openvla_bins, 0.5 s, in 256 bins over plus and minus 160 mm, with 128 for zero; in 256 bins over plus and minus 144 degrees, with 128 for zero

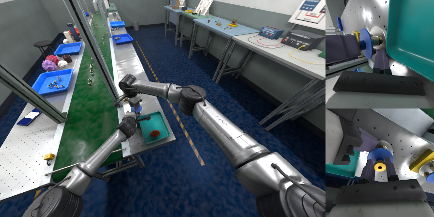R -176 -17 689, 0 64 77, -80 -46 38, 29. L -184 46 700, -4 -29 96, 3 96 29, 0. Base. Head -38 50. Camera 590, 0 -64 -77

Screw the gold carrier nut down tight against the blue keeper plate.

128 128 129 128 163 169 0 128 128 128 128 128 128 0 128 128 128 128 128
